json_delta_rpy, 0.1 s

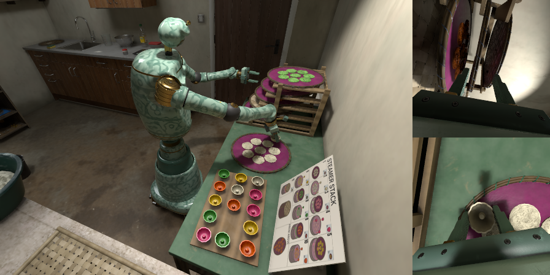R 680 -135 43, 39 -4 -92, -6 -100 1, 49. L 654 301 264, 79 -61 1, -1 0 100, 50. Base. Camera 193 -1078 837, 4 78 -62, 100 -8 -4

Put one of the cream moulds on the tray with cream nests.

{"right": {"position": {"x": 0.8, "y": 0.5, "z": -1.7}, "grip": 0.36}}
